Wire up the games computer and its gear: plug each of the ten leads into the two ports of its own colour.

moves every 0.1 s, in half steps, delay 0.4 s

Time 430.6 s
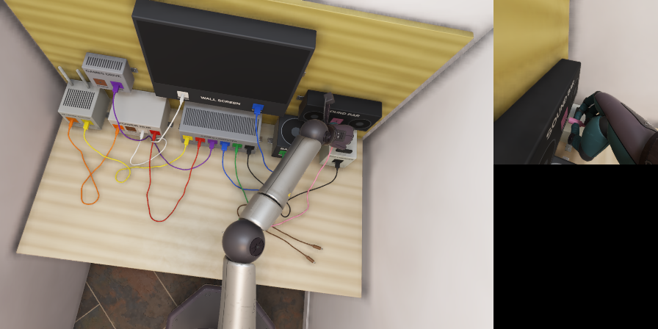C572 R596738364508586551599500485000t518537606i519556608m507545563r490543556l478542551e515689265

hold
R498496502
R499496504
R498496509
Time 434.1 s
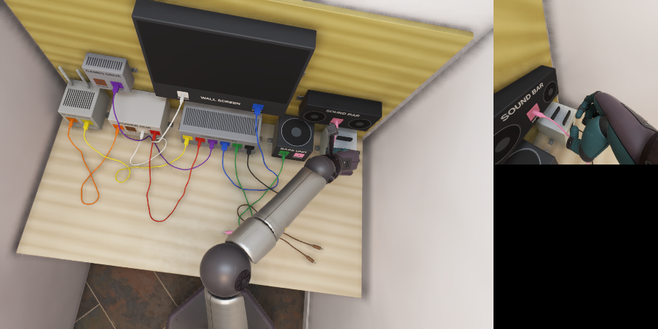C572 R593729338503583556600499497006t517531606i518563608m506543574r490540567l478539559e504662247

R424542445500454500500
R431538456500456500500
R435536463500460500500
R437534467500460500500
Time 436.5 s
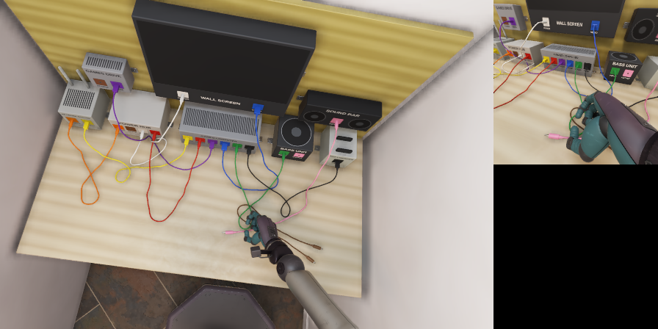C572 R524771283446584506511500599006t517531606i518563608m506543574r490540567l478539559e584672195

hold
hold
hold
hold
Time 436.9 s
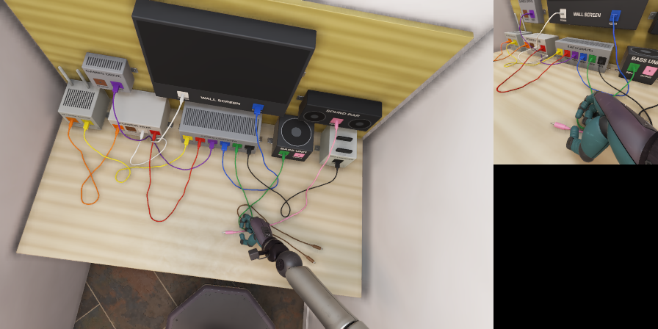C572 R521780282445584499497500600006t517531606i518563608m506543574r490540567l478539559e590684197

hold
hold
hold
R498498500
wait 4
R485508497
R473518498500498500500
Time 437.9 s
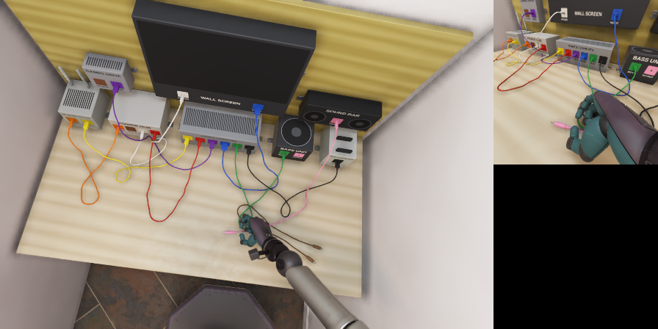C572 R521780282445584498497500600006t517531606i518563608m506543574r490540566l478539559e591685197

R459528499
R457532499500496498500
R463532498
R475530497
R485526499
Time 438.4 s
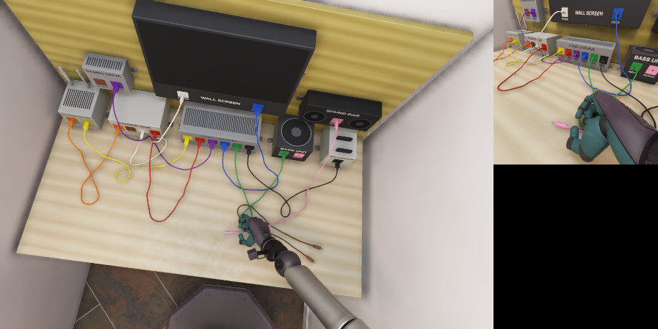C572 R519781282445584498497500600006t517531606i518563608m506543574r490540566l478539559e590684199

R491524498
R496516499
hold
Rl501500500
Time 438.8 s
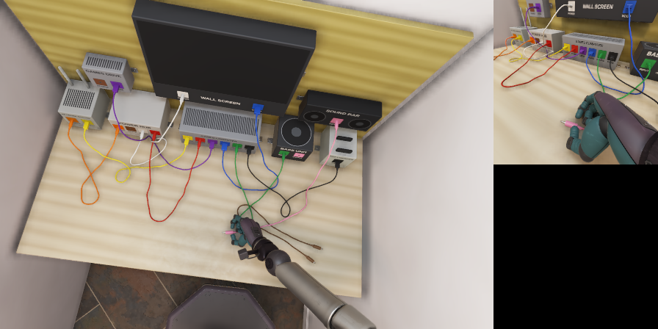C572 R513786282446584497495500600006t517531606i518563608m506543574r490540566l478539559e588684208

R500502498t500505500i500495500
hold
R500504498i501495500
Ri501495500
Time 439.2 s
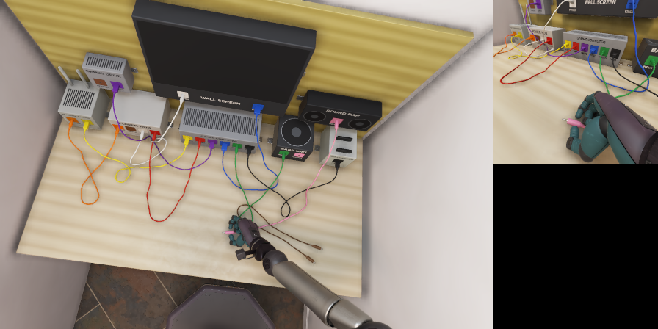C572 R512789282446584497495500600006t517531606i518563608m506543574r490540566l478539559e587685211

Rt500497500i500499499
Rt501504497i501493496m500500498r500501499l500500499
Rt502513493i503487492m501500497r500500497l500500498
Rt502518490i503483490m501500497l500500497
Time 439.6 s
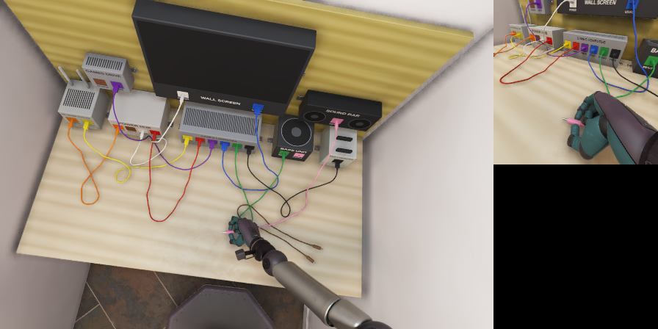C572 R512789282446584497495500600001t517535606i518559608m506543574r490540566l479539559e587685211

Rm500500497r500500497
Ri504483489m500500497r500500497l501501498
Rt502518490m500500497r500500497l501501498
Rt502518489m500500497r500500497l501501498
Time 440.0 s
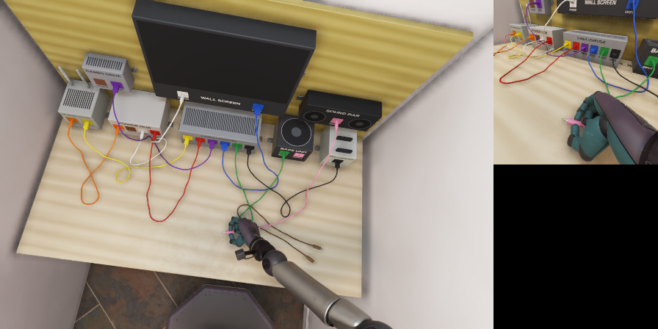C572 R512789282447584498495500600000t518535606i519556607m506543572r490540565l479539558e587685212

hold
Rm500500497r500501497l500500498
hold
hold
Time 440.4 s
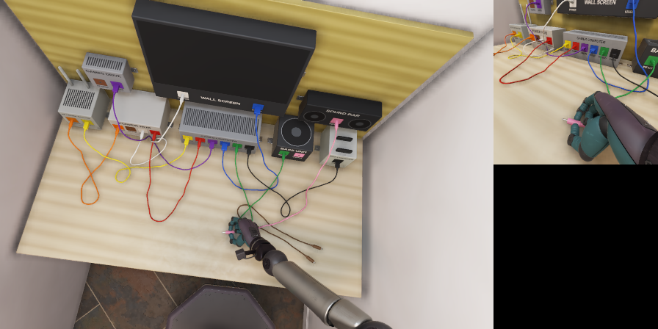C572 R513789282446584497495500600000t518536606i519556608m507543569r490540561l479540555e587685211

Rm500501498r500501498l500501499
hold
hold
Rm500501499r499501499l500501499
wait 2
R499490496
R499476496
R497458497500504500500
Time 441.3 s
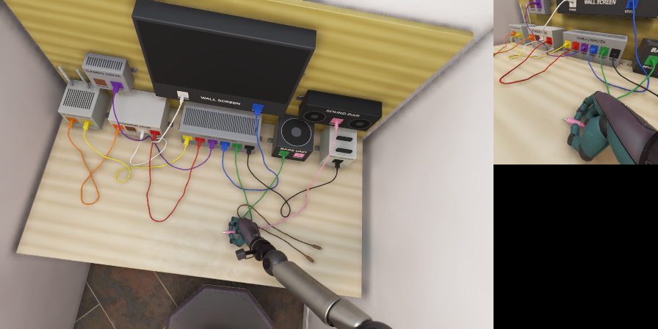C572 R513790282446584497495500600000t518536606i519556608m507545563r490542557l478542551e587685211

R500442498500508500500t501514492i503486491r500501499
R500420498498512500500t500509496i502490495m500500499l500500499
R502402500498518498500t501508496i502491495
R511390506496528499500
R521396512494536499500t501508496
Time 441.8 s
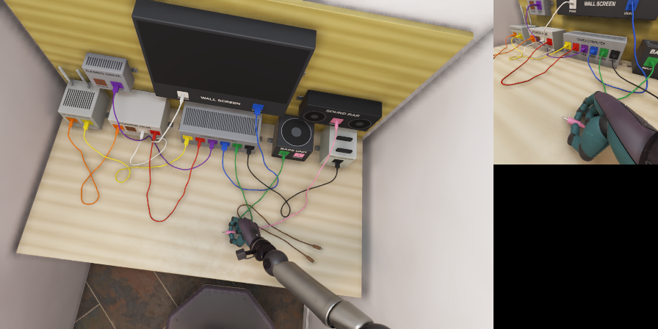C572 R513787282446584497495500600000t518536606i519556608m507545563r490542556l478542551e587683210

R534420523494542499500
R544446531494546499500
R554474539493548497500
R560492542491550498500
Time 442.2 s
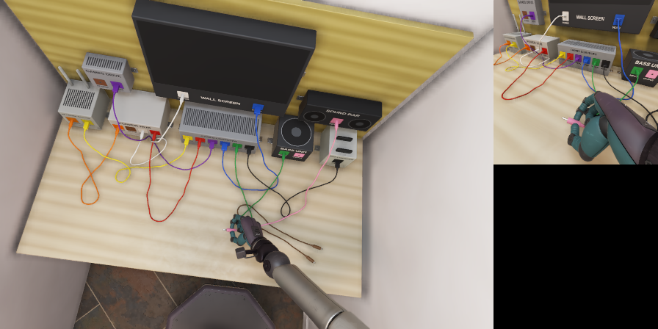C572 R513773282446584501504501600000t518536606i519556608m507545562r490543556l478542550e579668204

R563502545492550500500
R563506545492550500500
R565506545494550499500t500510495i501489494m500500501l500500501
R565506545494550499500t501512493i502488492
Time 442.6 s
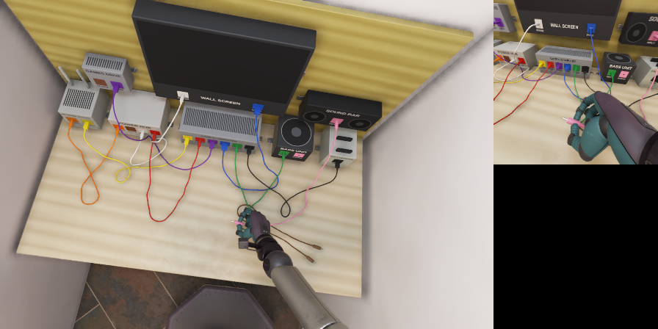C572 R519763287448585511528505596000t518536606i519556608m507545562r490543556l478542550e564653201

R565506545494550499500t501514492i503486491
R563508545494548501500t502515491i504485490
R563508545492548502500t502517490i504483489l501500500
R563508543492550502500t502518489i504482488
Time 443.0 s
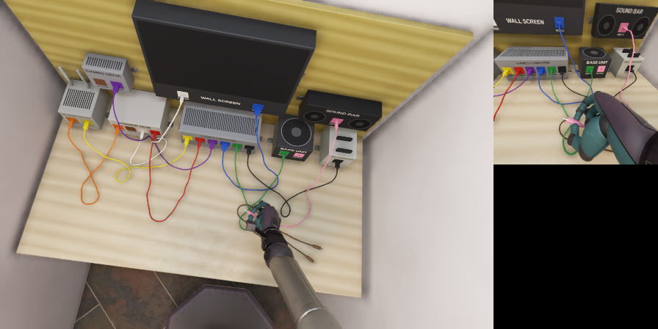C572 R530764295452586520553510584000t518536606i519556608m507545562r490543556l478542550e551647209

R563506543492550502500
R563506545494550501500
R563506545495550503500
R565508545495550503500
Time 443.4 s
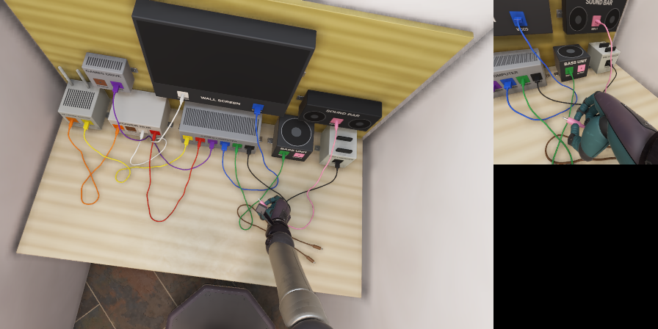C572 R540765303458586529574513566000t518536606i518556608m507545563r490543556l478542551e539645218

R564506547495550503500
R564506547495548503500e399562580
R564508549495548503500t501514492i503486491
R563510552497548505500t501509495i502490494m500500499l500500499
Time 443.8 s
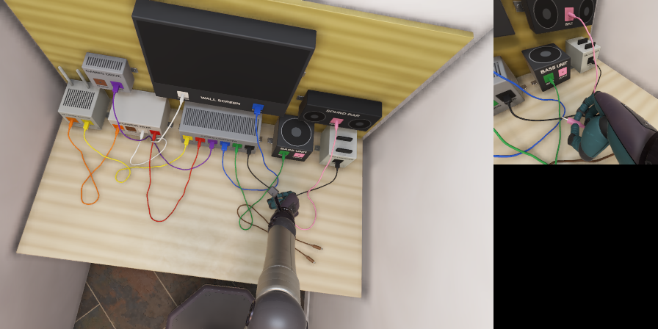C572 R551767311466587536589517543000t518536606i519556609m507545563r490543556l478542551e523648229

R558514557497544505500t501508496i502491495
R547520563499538504500
R537526566498528502500l500500501
R527530566498522502500t500509495i501490494m500500501
